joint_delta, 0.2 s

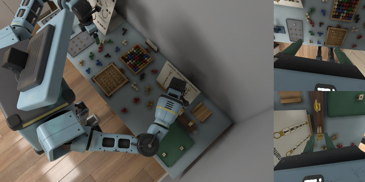R joints 82 43 -67 78 72 -93 106, 553 -324 137, 0 0 -100, -97 -26 0, 33. L joints 107 47 -79 122 98 -100 75, 382 193 292, 0 0 -100, 0 -100 0, 110. Torso joints 487. Base. Camera 215 -527 1310, 17 29 -94, 82 -57 -3

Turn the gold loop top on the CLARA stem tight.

R508502487501506505214500 L500500500501500500501500 B500500500
